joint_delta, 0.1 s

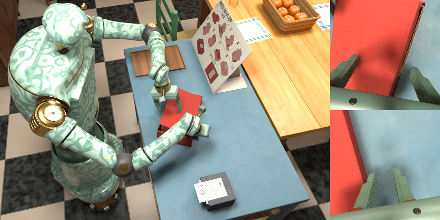R joints 67 18 -45 77 82 -96 -10, 651 -82 76, 30 37 -88, 94 -25 21, 30. L joints 85 22 -79 106 97 -105 16, 502 18 106, 23 -17 -96, -96 13 -25, 90. Torso joints 236. Base. Camera 558 -774 1213, -6 58 -82, 100 9 -1

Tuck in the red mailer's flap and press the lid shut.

R501502501501502498500500 L502496498477550494485499 B500500500
